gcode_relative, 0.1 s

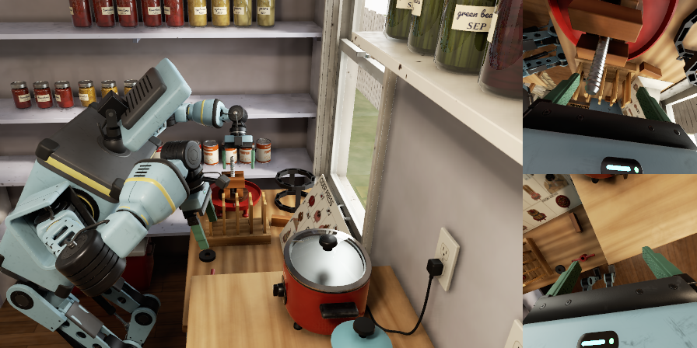R 442 -234 370, 26 0 -97, 0 -100 0, 110. L 431 460 206, 6 -52 -85, 99 13 -1, 102. Base. Camera 638 -1146 1004, -6 89 -46, 100 8 1

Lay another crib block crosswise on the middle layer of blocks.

T2 G91 G1 X13.7 Y-17.1 Z1.3 A2.5 B0.2 C-1.1 S105.1
